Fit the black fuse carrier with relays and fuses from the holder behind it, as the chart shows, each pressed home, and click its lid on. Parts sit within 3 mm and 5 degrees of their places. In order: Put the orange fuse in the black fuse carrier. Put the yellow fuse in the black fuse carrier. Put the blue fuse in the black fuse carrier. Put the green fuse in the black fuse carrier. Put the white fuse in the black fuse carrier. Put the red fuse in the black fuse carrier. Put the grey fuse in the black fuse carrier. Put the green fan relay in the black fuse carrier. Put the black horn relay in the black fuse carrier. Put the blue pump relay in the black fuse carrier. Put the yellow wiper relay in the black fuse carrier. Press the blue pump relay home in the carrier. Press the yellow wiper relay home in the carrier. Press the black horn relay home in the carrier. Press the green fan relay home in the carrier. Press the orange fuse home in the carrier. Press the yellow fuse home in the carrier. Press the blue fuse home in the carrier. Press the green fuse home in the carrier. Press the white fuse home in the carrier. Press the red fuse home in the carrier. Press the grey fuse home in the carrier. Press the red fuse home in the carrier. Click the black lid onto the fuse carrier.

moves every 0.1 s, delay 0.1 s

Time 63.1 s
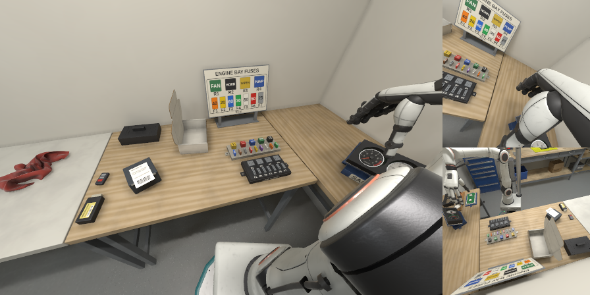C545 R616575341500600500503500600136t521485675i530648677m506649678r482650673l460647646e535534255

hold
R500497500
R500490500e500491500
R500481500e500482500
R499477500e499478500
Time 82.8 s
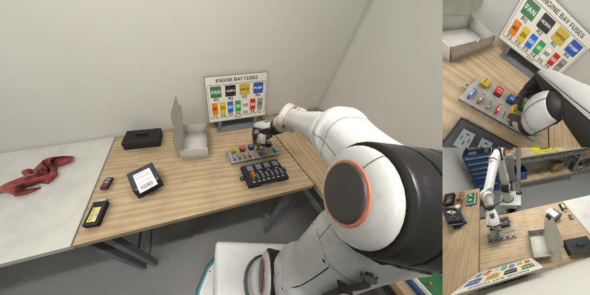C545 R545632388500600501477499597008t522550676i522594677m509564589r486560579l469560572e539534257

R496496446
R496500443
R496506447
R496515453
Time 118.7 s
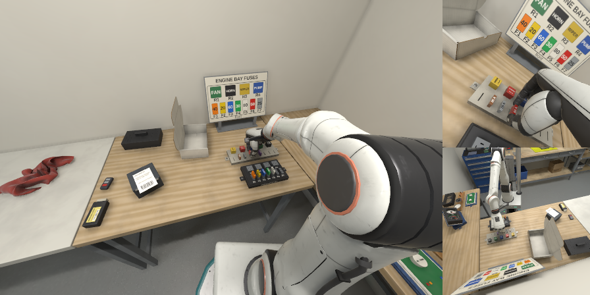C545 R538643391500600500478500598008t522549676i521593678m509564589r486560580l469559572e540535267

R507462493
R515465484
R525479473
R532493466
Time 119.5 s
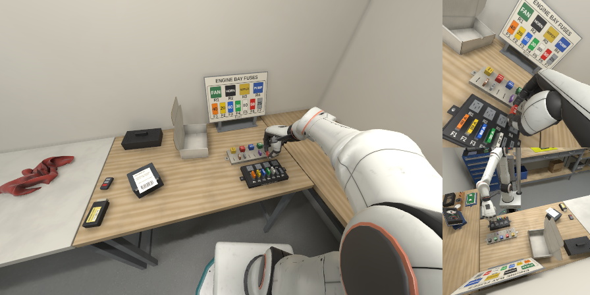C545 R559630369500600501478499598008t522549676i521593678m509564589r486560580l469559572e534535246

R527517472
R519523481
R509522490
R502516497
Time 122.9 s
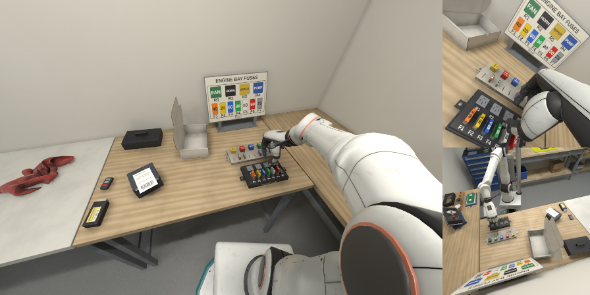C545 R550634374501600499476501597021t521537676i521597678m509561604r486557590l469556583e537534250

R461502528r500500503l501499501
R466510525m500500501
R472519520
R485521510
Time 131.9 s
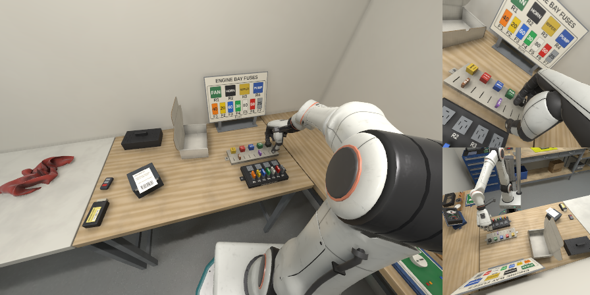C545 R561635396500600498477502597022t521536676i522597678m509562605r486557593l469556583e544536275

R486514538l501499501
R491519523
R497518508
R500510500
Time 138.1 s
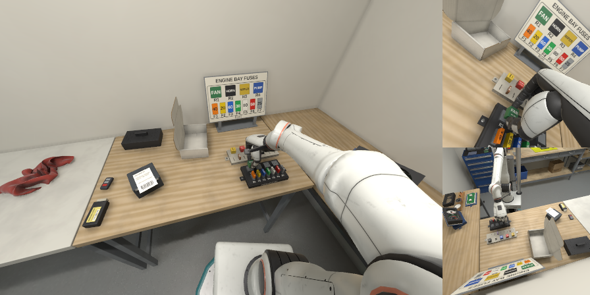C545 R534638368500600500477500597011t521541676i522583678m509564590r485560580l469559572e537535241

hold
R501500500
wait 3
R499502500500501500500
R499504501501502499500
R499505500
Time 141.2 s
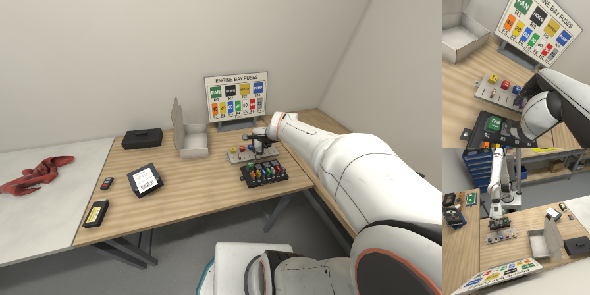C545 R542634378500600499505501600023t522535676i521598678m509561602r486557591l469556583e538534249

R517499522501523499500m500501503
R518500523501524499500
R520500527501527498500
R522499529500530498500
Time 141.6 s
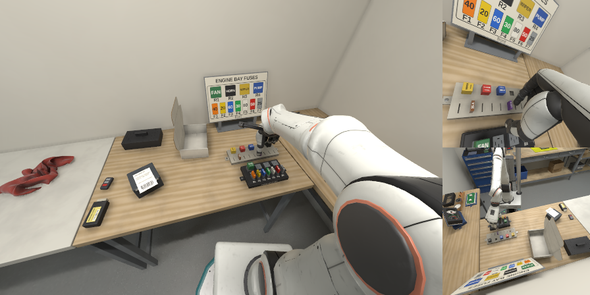C545 R549634388499600500539501592022t521536676i521597678m509562605r486557594l470555584e539534260

R523499532500532499500
R524500532500532499500
R524500532500533498500
R523502531500532498500
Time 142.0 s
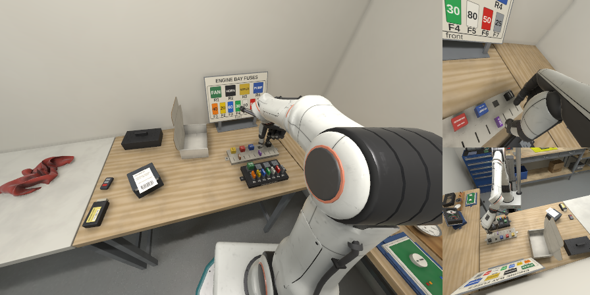C545 R559634402498600499577502563022t521536676i521597678m509562605r486557594l470555584e538538282

R521509529500530498500
R519517525500527498500
R512522515500517499500
R505520504501507499500
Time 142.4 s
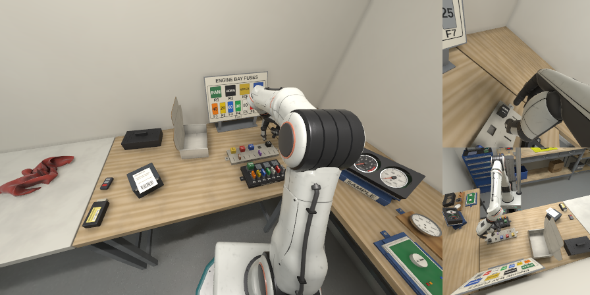C545 R567639414499600500596501526022t521536676i521597678m509562605r486557594l470555584e539546301

R501511499501502499500
R499503499
hold
hold
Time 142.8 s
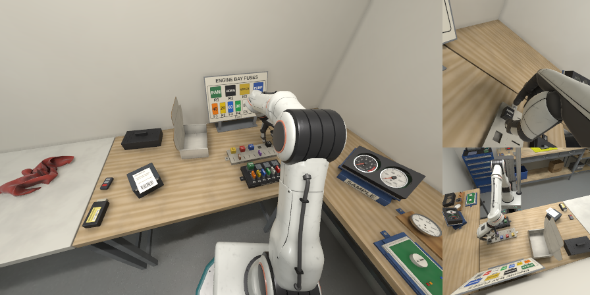C545 R568643415500600500597500523022t521536676i521597678m509562605r486557594l470555584e538547303

hold
hold
hold
R500499498
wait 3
R504507501500498500500
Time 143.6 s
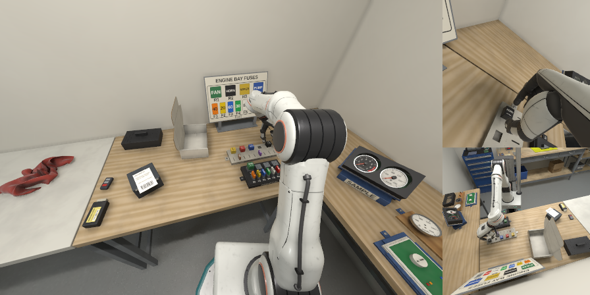C545 R568643414500600500597500523022t521536676i521597678m509562605r486557594l470555584e538547302

R507514503500496500500
R506515502
R502510500
R500505499
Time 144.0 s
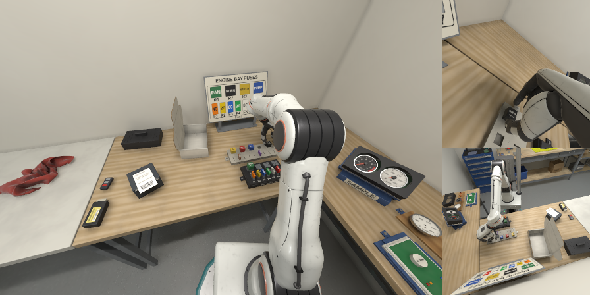C545 R570648416500600500596500527022t521536676i521597678m509562605r486557594l470555584e539548304

R500501499
hold
hold
Rt500504500i500495500
hold
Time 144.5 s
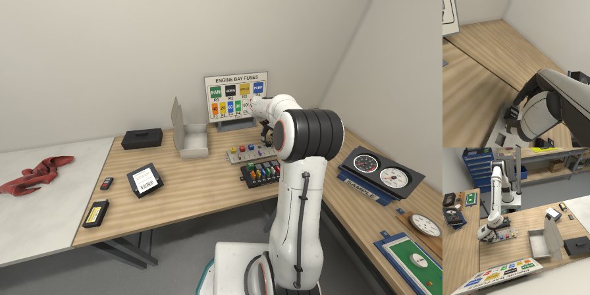C545 R570649416500600500596500527021t521537676i521597678m509562605r486557594l470555584e539548304

Rt500504500i500495500
Rt500503500i500495500
Rt500503500i500495500
Rt499498500i500494500
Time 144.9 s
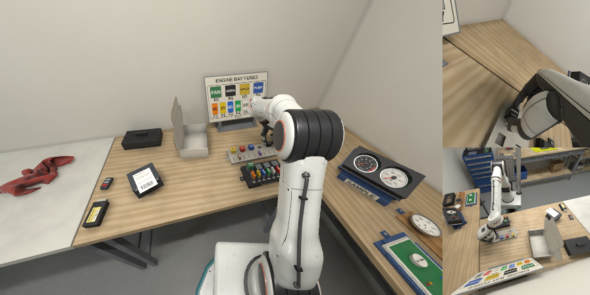C545 R569649416500600500596500527014t522541677i522590678m509562606r486557594l470555584e539548304

Rt500498500i501494500
Ri501494500
Rt501509499i501492498m500500499
Rt502526493i503478492m500500496r500501497l500501497
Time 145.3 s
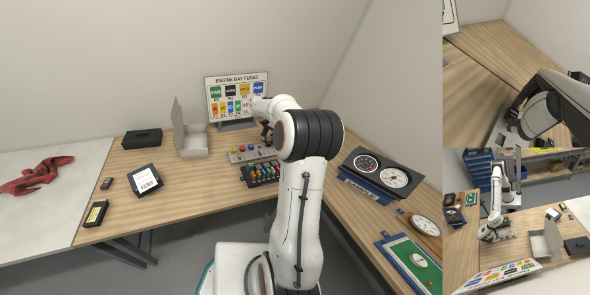C545 R570649416500600500596500526014t521538677i523584679m509562606r486557594l470555584e539548304

Rt504542485i506465483m500499495r500500496l501501496
Rt505544482i508461480m500500495r500500496
Rt505545482i508459479m500500495r500500496l501501496
Rm500500496r500500496
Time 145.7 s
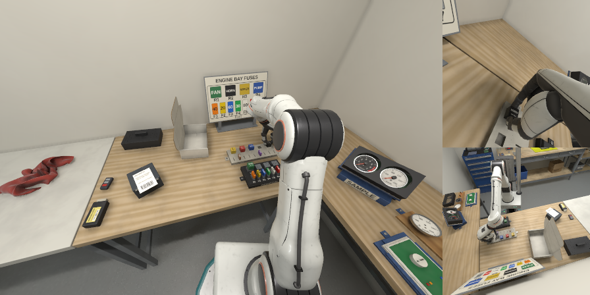C545 R570649415500600500596500526010t521542676i523584678m509562599r486557589l470556580e539548304

Rm500500496r500501496l501501497
Rm500500496r500501496l500501497
hold
Rm500500496r499501496l500501497
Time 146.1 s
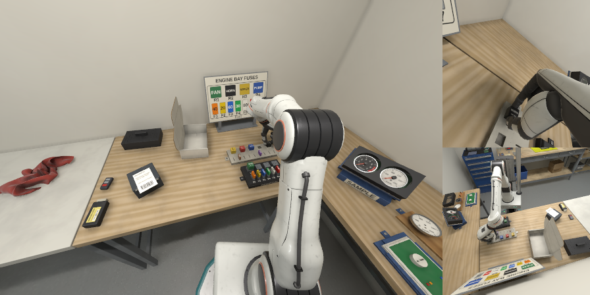C545 R570649416500600500596500526010t521542676i522584678m509562595r486558584l470558576e539548304

R500495499m500500496r499501496l500501497
R500489499
R500480499m500501497r500502498l500501498
R500471499
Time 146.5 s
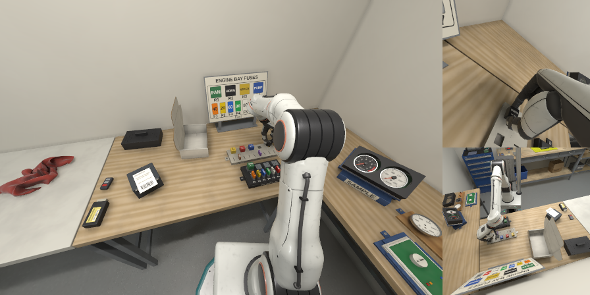C545 R569645415500600500596500526010t521542676i522584678m510563591r486559580l469559573e539547303

R498463496500498500500
R495458489500496500500
R490464479500489500500
R485481471499477500500
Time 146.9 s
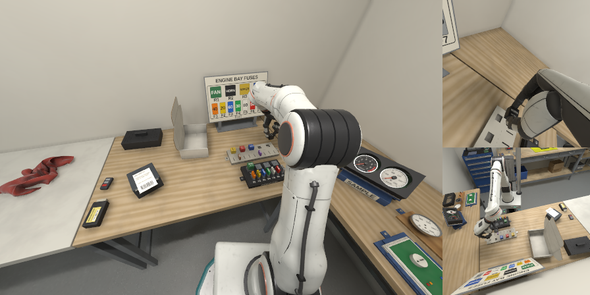C545 R567629411500600501594499534010t521542676i522584678m510564590r486560580l469559572e539542293

R483494467499469500500
R482499465500467501500
R482500466500468501500
R482500466500467501500
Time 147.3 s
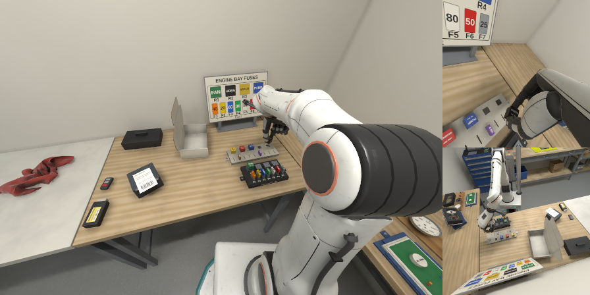C545 R559628397501600500567499574010t521542676i522584678m510564590r486560580l469559572e539535269

R484499468501469501500
R486500472500472502500
R487500474500475502500
R487500476500476501500
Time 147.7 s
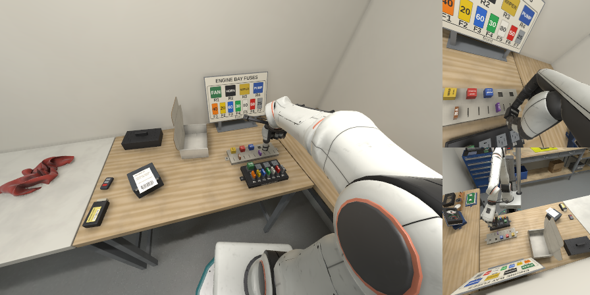C545 R553628385501600500530499595010t521542676i522584678m510564590r486560580l469559572e538534252

R488500477500477501500
R489501478500478501500
R489507480499478502500
R490513481499478502500
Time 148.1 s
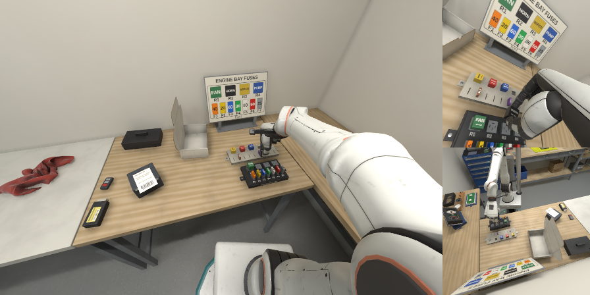C545 R548629375502600501497499600010t521542676i522584678m510564590r486560580l469559572e536535244

R492517485500480502500
R495520491500487501500
R498519497
R500512499
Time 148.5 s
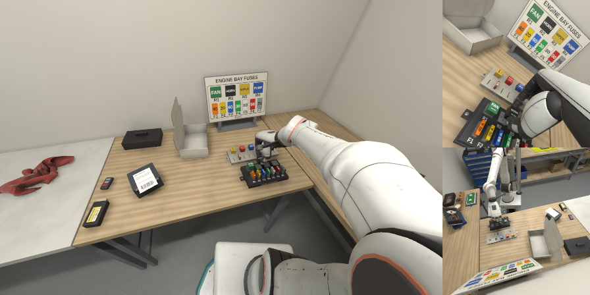C545 R545637371502600501477499597010t521542676i522584678m510564590r486560580l469559572e536535245

R501504499500500501500
hold
R500499500
hold
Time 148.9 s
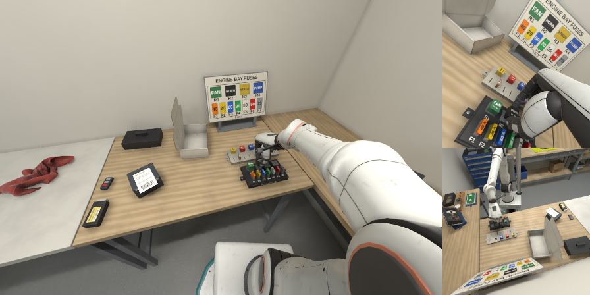C545 R545638371501600501477499597010t521542676i522584678m510564590r486560580l469559572e536535246

hold
hold
R500500501
hold
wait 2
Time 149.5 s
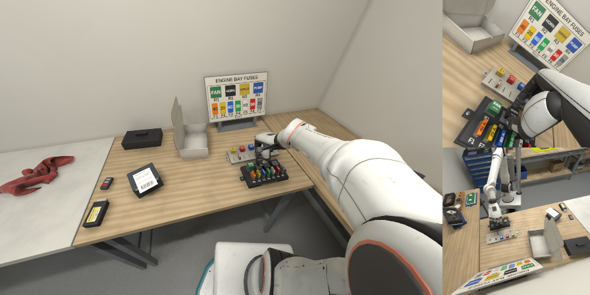C545 R545638371501600501477499597010t521542676i522584678m510564590r486560580l469559572e536535246

R501501499500501501500
R501503498501502501500
R501505498
R501506499
R501506500
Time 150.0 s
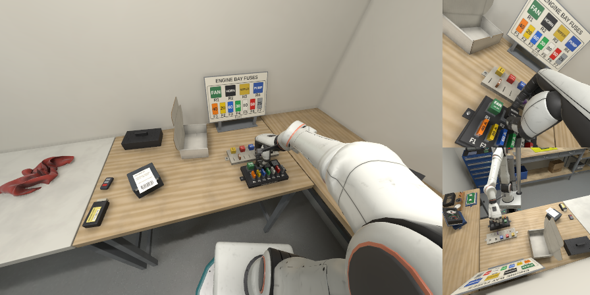C545 R545640371500600502479498598010t521542676i522584678m510564590r486560580l469559572e536535246

R500506500
R500507499
R500508499
R500507499
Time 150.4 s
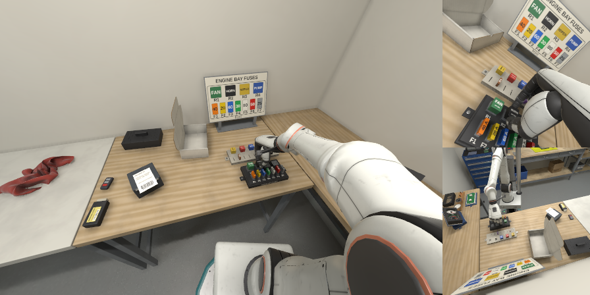C545 R546642371500600502479498598010t521542676i522584678m510564590r486560580l469559572e536535247

hold
hold
R500503500t503523493i504478492
R500501500t500501500i500499500
Rt500499500i500501500
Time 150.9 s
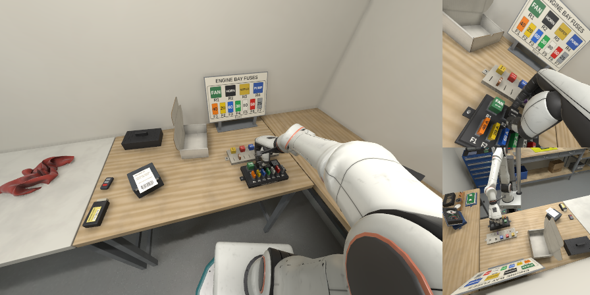C545 R546642371500600502479498598012t521541676i523585678m510564590r486560580l469559572e536535247

R500500499t500499500i500501500
R500499499t500499500i500502500
R500496500t500498500i499502500
R500491500t500493499i499510499m500498504r500499502l501497503
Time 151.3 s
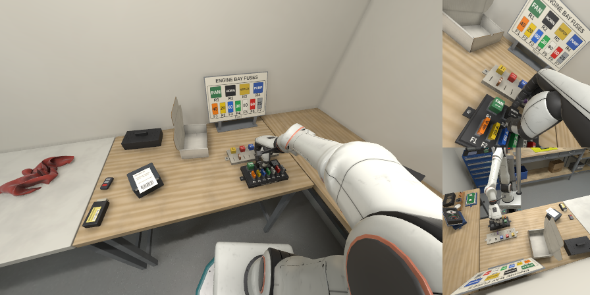C545 R546642371500600502479498598015t521539677i522588678m510564589r486560580l469559572e536535247

R500486502500501500500t500494500m500496506r500497509l501496505
R499484509499506500500t500497500m499499510l501497508
R499484517499511500500t501502500m499500506r500499505l500499504
R498490518500515500500m500500504r500500503l500500502
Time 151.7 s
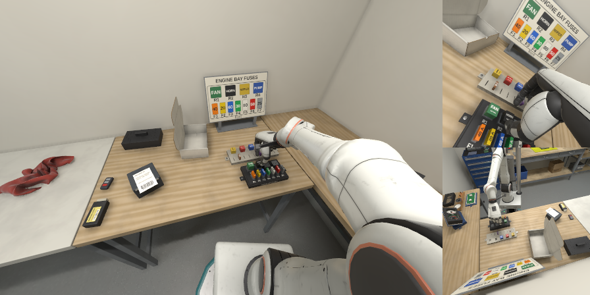C545 R545635375500600501487499599024t521534676i522597678m509561598r486557588l469556580e536535247

R498496515500517500500m500500503r500500503l501500502
R498498513500517499500m500500503l501499503
R499499513500517499500t500500501m500500503r500500503l501500502
R499499514500517499500m500500503r500500503l500500503
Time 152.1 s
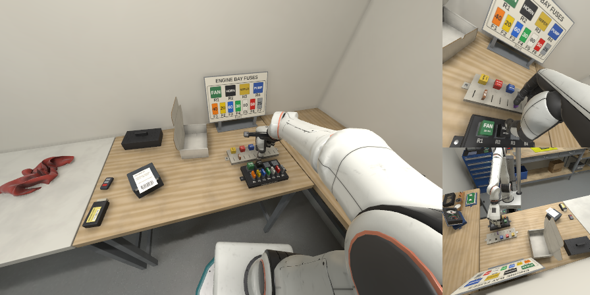C545 R544634381500600500513500599022t522536676i522598678m509561601r486557591l470555582e538534250

R498499515500518499500m500500503
R498500514500518500500m500501503
R498500517501521500500
R498499520501525499500
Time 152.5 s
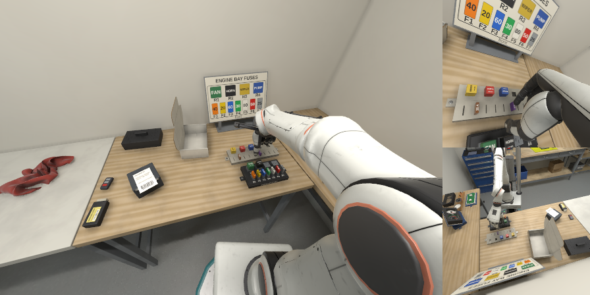C545 R543634388499600500540500591022t522536677i522598678m509561605r486557594l470555584e538534258

R497499523500528499500
R497499524500530499500
R497501525499532499500
R497502525499532500500
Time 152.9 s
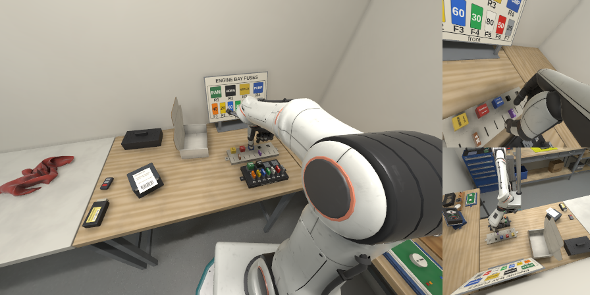C545 R542634398500600501576500565022t522536677i522598678m509561605r486557594l470555584e536536275

R497507523499531500500
R497513520499530499500
R498518514500524500500
R499521506500513500500
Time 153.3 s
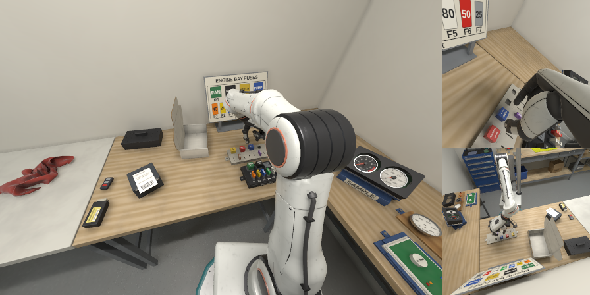C545 R540639407500600500596500527022t522536677i522598678m509561605r486557594l470555584e531544296

R500515500
R500506499
hold
R501500498
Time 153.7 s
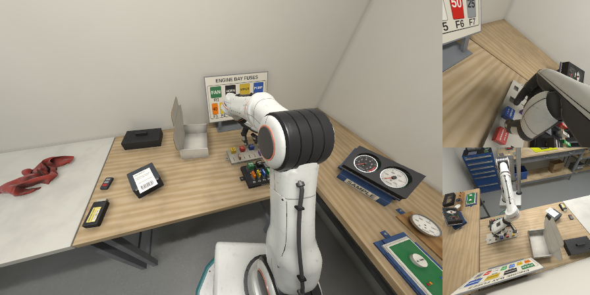C545 R540643408500600500597500524022t522536677i522598678m509561605r486557594l470555584e530545299

hold
R503503499
R506510501500501500500
R507515501
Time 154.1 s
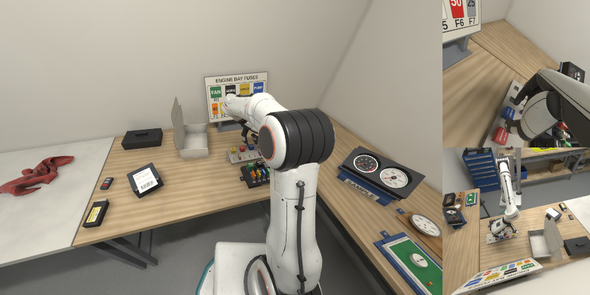C545 R541645408500600500597500523022t522536677i522598678m509561605r486557594l470555584e530546300

R503513500
R501507499
R500502499
hold
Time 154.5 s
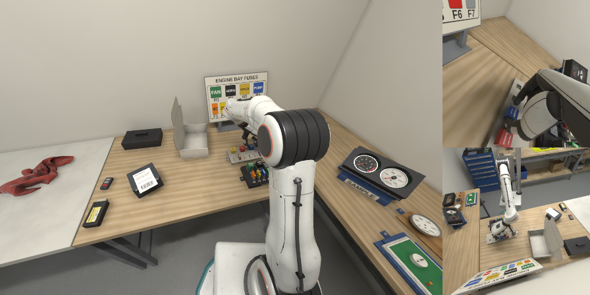C545 R542649408500600500597500523022t522536677i522598678m509561605r486557594l470555584e530546301

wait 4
R501499498
hold
hold
hold
Rt500506500i500497501
hold
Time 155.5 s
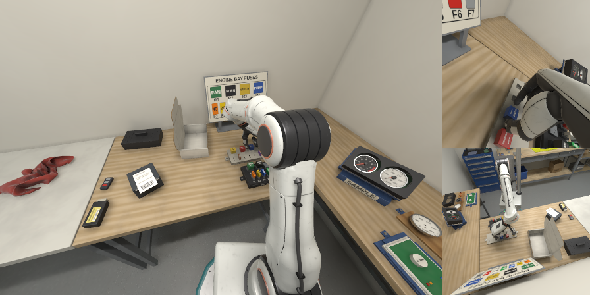C545 R542649408500600500597500523022t522536677i522598678m509561605r486557594l470555584e530546301

Rt500506499i500496500
Rt500505500i500494500
Rt499500500i500494500
Ri500495500
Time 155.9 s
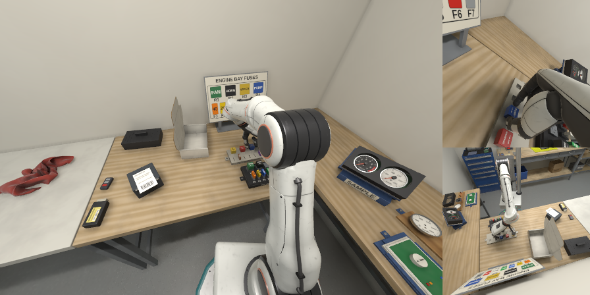C545 R542649408500600500597500523013t522542677i522592678m509561605r486557594l470555584e530546301

Ri501493500
Ri500494500
Ri500497500
Rt502519495i502486495m500501498r500500498l501501499
